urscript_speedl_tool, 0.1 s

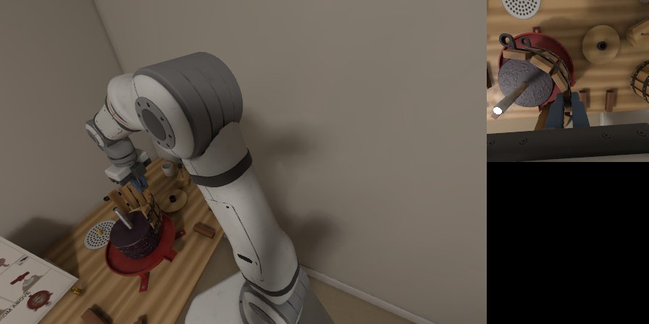R -337 479 392, 0 100 0, 40 0 92, 10. Base. Camera 765, 0 68 73, 100 0 0

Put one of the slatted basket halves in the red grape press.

speedl(in_tool([-0.008, -0.003, 0.197, 0.00, 0.00, 0.00]), a=5)
rq_move(255)
set_base([0.000, 0.000, 0.00])
